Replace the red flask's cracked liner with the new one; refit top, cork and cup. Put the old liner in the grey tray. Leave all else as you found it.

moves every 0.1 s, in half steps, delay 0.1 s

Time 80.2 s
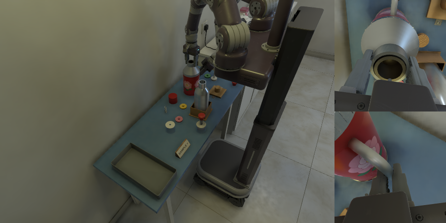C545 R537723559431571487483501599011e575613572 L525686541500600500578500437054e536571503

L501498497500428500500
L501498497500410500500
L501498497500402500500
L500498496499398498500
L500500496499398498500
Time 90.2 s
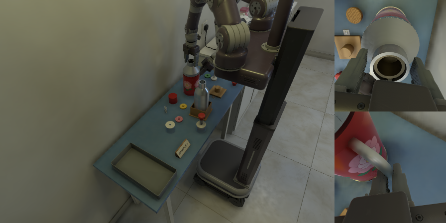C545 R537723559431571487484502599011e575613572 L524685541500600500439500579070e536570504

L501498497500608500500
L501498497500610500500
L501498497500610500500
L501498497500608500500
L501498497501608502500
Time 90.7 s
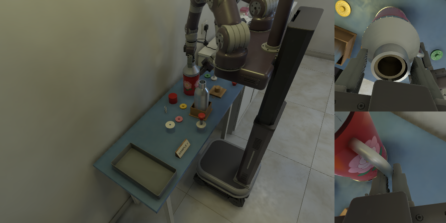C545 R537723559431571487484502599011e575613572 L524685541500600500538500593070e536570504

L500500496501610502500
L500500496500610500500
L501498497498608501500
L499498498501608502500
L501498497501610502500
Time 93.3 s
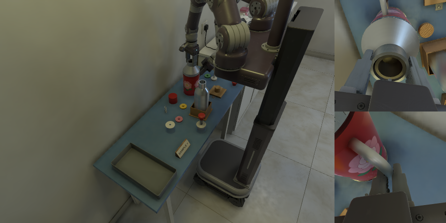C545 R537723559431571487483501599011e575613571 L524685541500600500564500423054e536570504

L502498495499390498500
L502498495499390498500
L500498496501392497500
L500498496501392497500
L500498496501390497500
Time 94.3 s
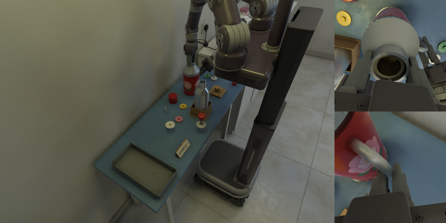C545 R537723559430571487483501599011e575613571 L525685541500600500536500593054e536569504

L501494497502392499500
L501494497502392499500
L501494497502392499500
L501492497500392500500
L499492498500394500500
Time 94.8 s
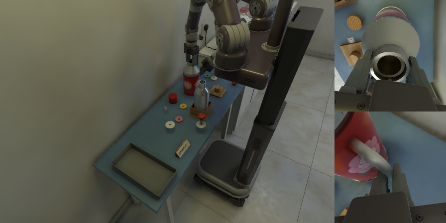C545 R537723559430571487483501599011e575613571 L525684541500600500438500578054e536569504

L499492498500400500500
L501492497502422499500
L501492497500446500500
L500496496500470500500
hold
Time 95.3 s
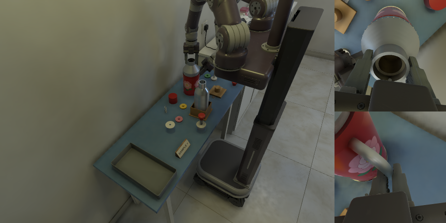C545 R537723559430571487484502599011e575613572 L525683541500600500400500509054e536568504

hold
hold
L501488497
L501474497
L501460497
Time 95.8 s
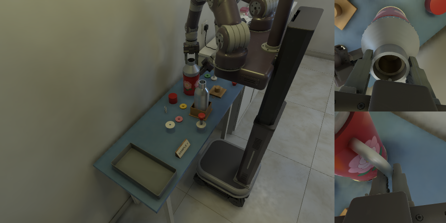C545 R537723559431571487484502599011e575613572 L524682541500600500400500505054e536567504

L501450497
L501432497
L500418496
L499424494
L496438491
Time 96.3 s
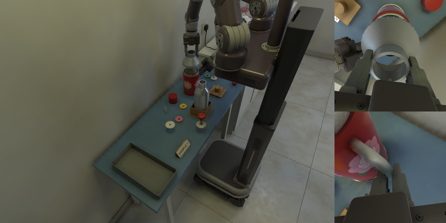C545 R537723559431571487484502599011e575613571 L525667541500600501400500505054e537555498

L484456476
L470474459500504500500
L453494438498508501500
L440510424498510501500
L435524418500514500500
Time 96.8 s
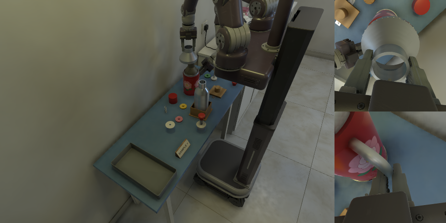C545 R537723559431571487484502599011e575613571 L518657532500600501400500508054e535547490

L436534420500518500500
L437542421498520501500
L438548423499520503500
L440552424499520503500
L441556426499522503500
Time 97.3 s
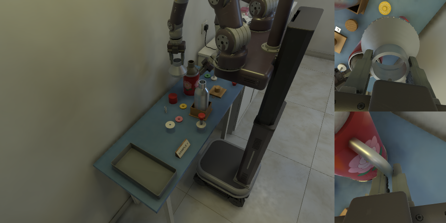C545 R537723559431571487483502599011e575613572 L500667512501600501403501524054e521550483

L441558431499522503500
L443562430499520503500
L444564431499520503500
L447568434498520501500
L451572437500520500500
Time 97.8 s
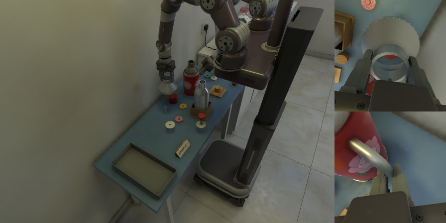C545 R537723559431571487483502599011e575613572 L485684493501600500409500542054e506562477

L451574439501520502500
L453578442499520503500
L455582446499520503500
L462588452499516503500
L468590460499512503500
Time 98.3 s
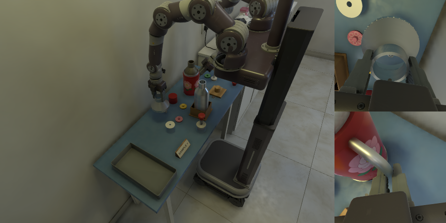C545 R537723559431571487483501599011e575613572 L471705478501600500419501558054e492582468

L481584474
L491574486501502502500
L497558495
L499538498e515548495
L502524499
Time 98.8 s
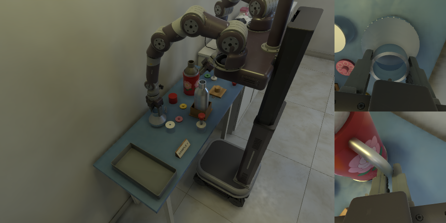C545 R537723559431571487483501599011e575613572 L466726472501600500422501563054e488603463

L502514499
L502506499
hold
L502502499
hold
L502502499501500502517
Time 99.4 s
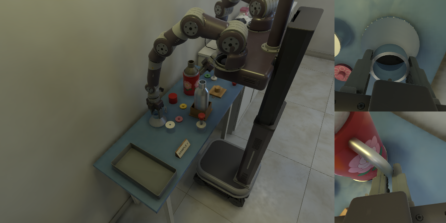C545 R537723559431571487483501599011e575613572 L466730472501600500422501563054e490608463

hold
hold
hold
L502496499
L502486499
L502474499
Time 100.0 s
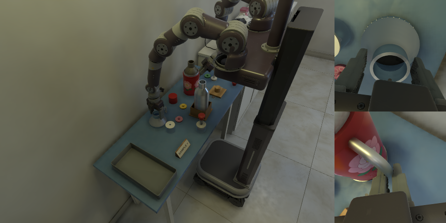C545 R537723559431571487483501599011e575613572 L466730472500600500422500563071e490608463

L499456498
L503442501500502500500
L510424513500504500500
L523410525499506498500
L535410541499512498500
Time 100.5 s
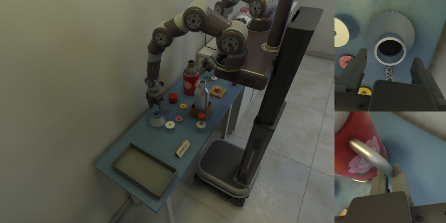C545 R537723559431571487483501599011e575613572 L467717473499600500423499564071e491595464

L546420556499516498500
L556430567499520498500
L560438571501522497500
L563446574501522497500
L564450576501522497500
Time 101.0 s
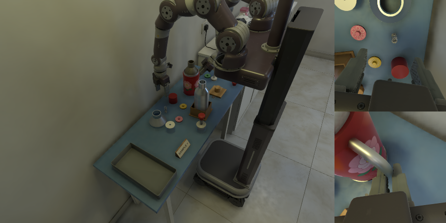C545 R537723559430571488484501599011e575613571 L479696489500600500434500575071e501574474

L567454577502522499500
L568458579502522499500
L568462579499522498500
L569464580499522498500
L571466581501522497500
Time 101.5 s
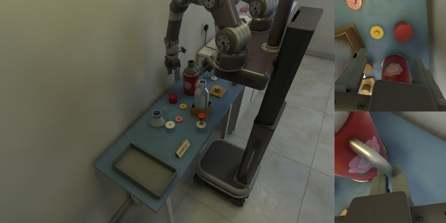C545 R537723559430571488484501599011e575613571 L497684510499600500451500587071e517564486

L573468581501522497500
L572472579501520497500
L572474579502518499500
L566480571502512499500
L557492555501506497500
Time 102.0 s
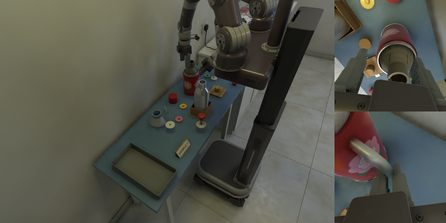C545 R537723559430571488484501599011e575613571 L516676532499600500468500595071e531561496

L538514533501504497500
L519534513
L508544503
L502546499
L501538497
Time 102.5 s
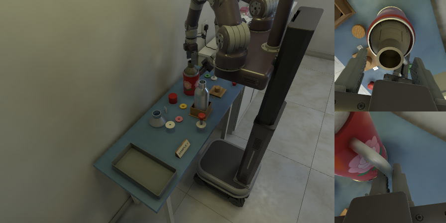C545 R537723559430571487484502599011e575613572 L524681541500600499472501596071e536568502

L500526496
L500512496
hold
L501498497
hold
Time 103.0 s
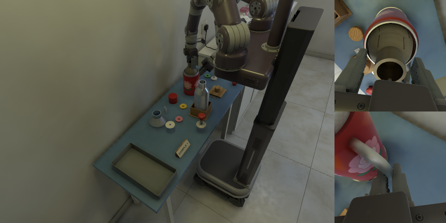C545 R537723559430571487484502599011e575613572 L524688541500600500472500596071e536573504

L501498497500500500471
hold
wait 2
L501496497
L499488498501500502497
L499474498
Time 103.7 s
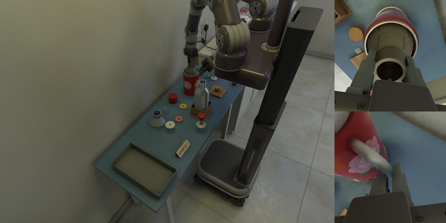C545 R537723559430571487484502599011e575613572 L524688541500600499472501596044e536573504

L501458497502500499500
L501444497
L501424497
L500406500
L500394500
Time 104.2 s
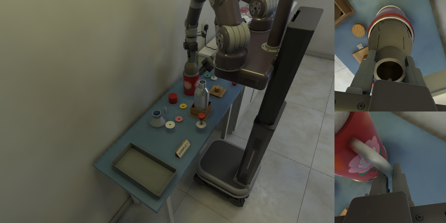C545 R537723559430571487484501599011e575613572 L524675540500600500472500596044e537563500

L499390498
L499388498
L501390497
L499400498
L497412493
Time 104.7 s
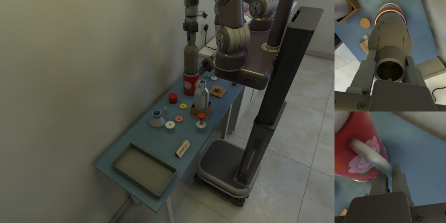C545 R537723559430571487484501599011e575613572 L524646541500600500472500596044e540545490

L488430479
L476448463500502500500
L463466440500506500500
L452480421500508500500
L446492408498510501500
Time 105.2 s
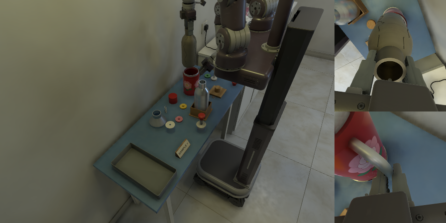C545 R537723559430571487484502599011e575613572 L519630533501600500474500596043e540535479

L442502406498512501500
L442512406499516503500
L442516406499518503500
L442520406498520501500
L442522406498520501500
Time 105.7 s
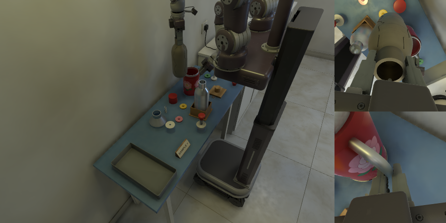C545 R537723559430571487483501599011e575613572 L504632508500600501486499599043e536530465

L442524406498520501500
L442524406498520501500
L443526407496520502500
L445528406496520502500
L445530406499520503500
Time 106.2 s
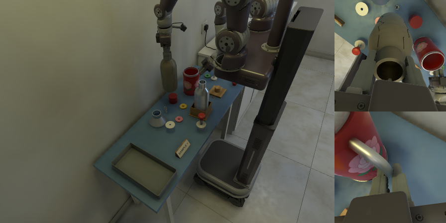C545 R537723559430571487483501599011e575613572 L488639484501600500505500600043e528531457

L445530406499518503500
L443530407498518501500
L444530409498520501500
L446532408498520501500
L446532408498520501500
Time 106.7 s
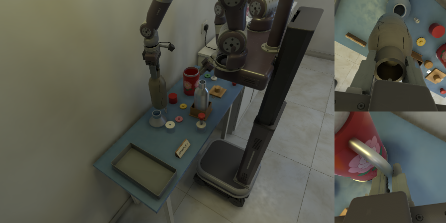C545 R537723559430571487483501599011e575613572 L473648459501600501523499597043e515537448

L444532409499520503500
L444532409499520503500
L446532408498520501500
L446534408498520501500
L444534409499520503500
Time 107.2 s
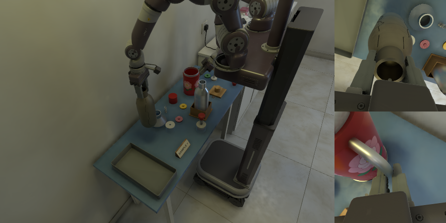C545 R537723559430571487483501599011e575613572 L458657435501600501541499591043e502547436

L447534410499518503500
L447534410499514503500
L447534410498512501500
L448532412498510501500
L451530419499506503500
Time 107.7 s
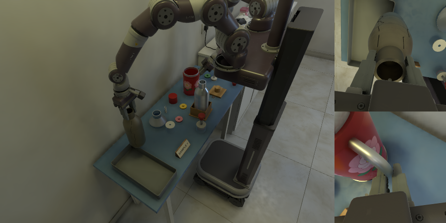C545 R537723559431571487483501599011e575613572 L443667411501600501555499584043e491562422

L461524436499504503500
L475516456
L487506477
hold
hold
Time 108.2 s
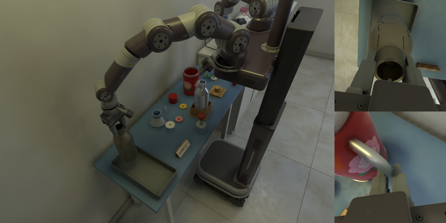C545 R537723559431571487483501599011e575613572 L434673396501600501558499582043e486575414

hold
hold
hold
L504496503
L504496505
hold
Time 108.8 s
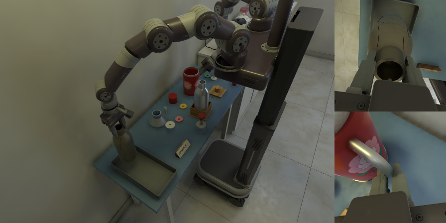C545 R537723559431571487483501599011e575613572 L434673396501600500557499582043e486575414

hold
hold
L504514500498500501496
L504534500498500501508
L503548501
